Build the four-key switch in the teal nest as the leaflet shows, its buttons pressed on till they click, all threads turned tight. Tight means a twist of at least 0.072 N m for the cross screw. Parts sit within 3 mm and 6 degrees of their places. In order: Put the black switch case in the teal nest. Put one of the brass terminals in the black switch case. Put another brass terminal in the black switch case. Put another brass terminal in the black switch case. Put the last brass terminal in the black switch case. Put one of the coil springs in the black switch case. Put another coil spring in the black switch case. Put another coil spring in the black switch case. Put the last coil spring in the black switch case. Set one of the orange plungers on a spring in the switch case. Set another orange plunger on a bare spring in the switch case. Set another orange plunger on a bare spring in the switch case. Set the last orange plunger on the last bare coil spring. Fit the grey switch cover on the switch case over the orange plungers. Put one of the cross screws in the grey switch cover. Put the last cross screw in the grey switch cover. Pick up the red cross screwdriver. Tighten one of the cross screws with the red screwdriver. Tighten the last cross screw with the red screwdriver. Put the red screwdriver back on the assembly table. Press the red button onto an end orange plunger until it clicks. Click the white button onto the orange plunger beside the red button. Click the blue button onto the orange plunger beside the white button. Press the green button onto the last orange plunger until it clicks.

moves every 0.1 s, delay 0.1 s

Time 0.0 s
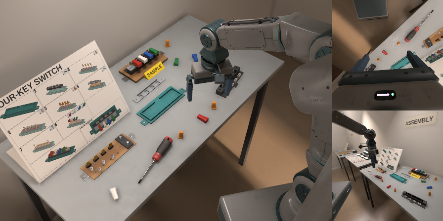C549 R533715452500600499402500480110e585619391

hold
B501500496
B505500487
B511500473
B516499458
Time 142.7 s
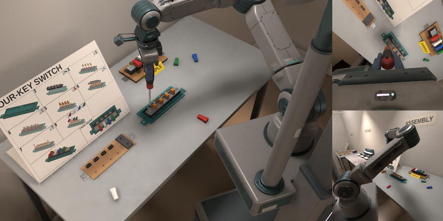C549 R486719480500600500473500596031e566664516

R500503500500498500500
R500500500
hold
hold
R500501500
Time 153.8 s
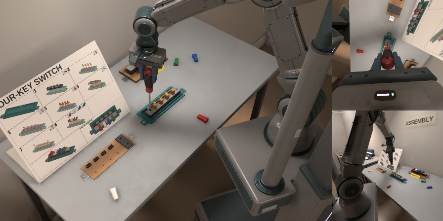C549 R486724480501600499410501544031e565628469

R499503500500563500500
R500503500500558500500
R500502501500549500500
R500499500
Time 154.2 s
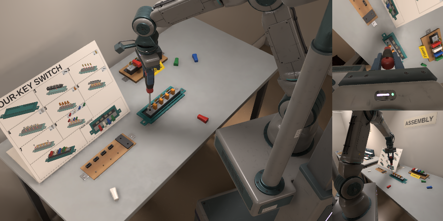C549 R486724480501600499474501597031e563627464

R500496500500502500500e502499503
R500495500500478500500
R501497500499461500500
R500500499499449500500
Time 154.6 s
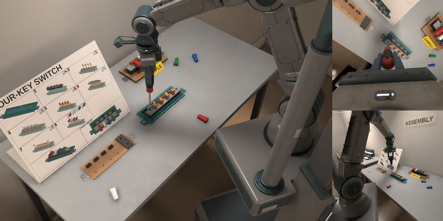C549 R486722480501600499485501599031e563627464

R500500499500443500500
R501499500500440501500
R501499500500439501500
R501500501500439500500
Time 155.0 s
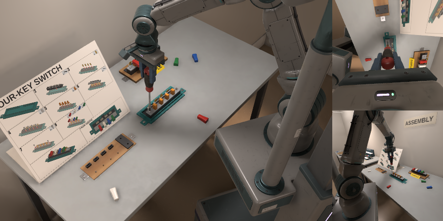C549 R486722480501600499420501560031e564627467

R501500500500439500500e503505516
R501500500499440500500
R501500501500440500500
R501499501500439500500
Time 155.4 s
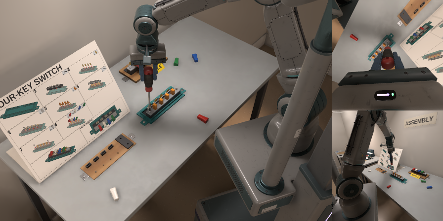C549 R486723480500600499402500479031e566629473

R500500500500439500500
R501500500500439500500e503507520
R500500500500439500500
R500500501500439500500
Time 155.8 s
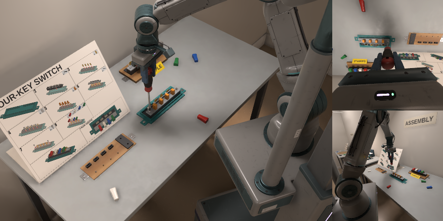C549 R486722480501600499453500412031e567631479

R500500501500439500500
R500499501500439500500e502512523
R500500500500439500500
R500500501500440500500
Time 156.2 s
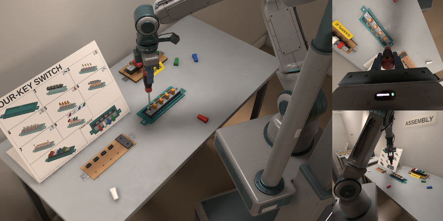C549 R486722480501600500536499407031e568635488

R500500500500440500500
R500500500499439500500e500519525
R500500500499439500500
R499500500500439500500e499522525
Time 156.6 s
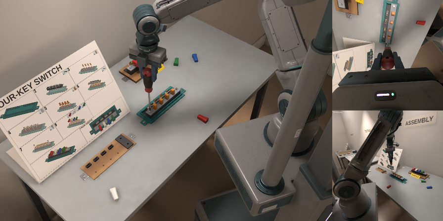C549 R486722480501600500594499467031e569641497

R499499499500439501500
R499500499500439500500
R500500500500439500500e497523519
R500500500500439500500
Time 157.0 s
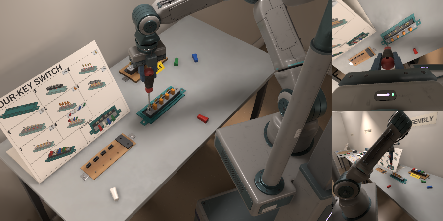C549 R486722480501600500587500550031e568650507

R500500500499440500500
R500500499499445500500e495522515
R500500499500453500500
R501500500500471500500
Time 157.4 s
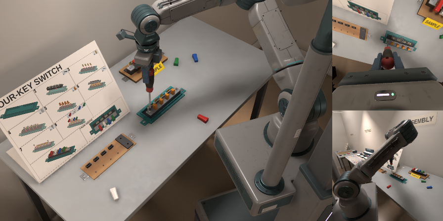C549 R486722480501600499521501598031e566660513

R501500500500488500500
hold
hold
R500500500500500500500
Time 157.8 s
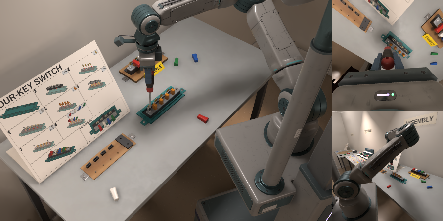C549 R486722480501600500495501600031e566662515

R499501500
R499504500
R500505500500503500500
R501504500500519500500
R501503500500537500500e503489493
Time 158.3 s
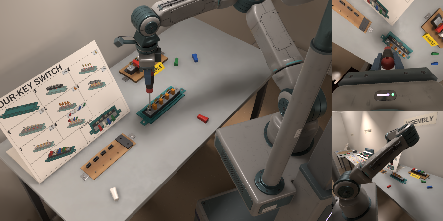C549 R486723480500600500498500600031e565662515

R501503500500552500500
R500503500500559500500
R500503500500562499500e503478484
R500503500500562499500
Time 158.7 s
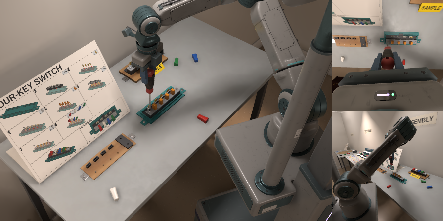C549 R486723480500600500565500576031e567655511

R501503500500562500500
R501503500500563500500e503479480
R501503500500563500500
R500503500500563499500
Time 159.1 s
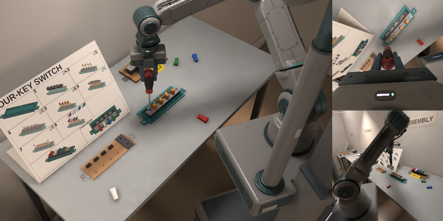C549 R486723480500600499600500499031e569646503

R501503500500562499500
R501503500500562500500e499484478
R501503500500563500500
R500503500500563499500
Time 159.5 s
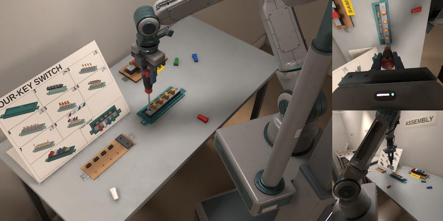C549 R487723480500600499564499423031e569639493

R500503499500563499500
R500503499500563499500
R501503499500563500500e497491481
R500503499500562500500
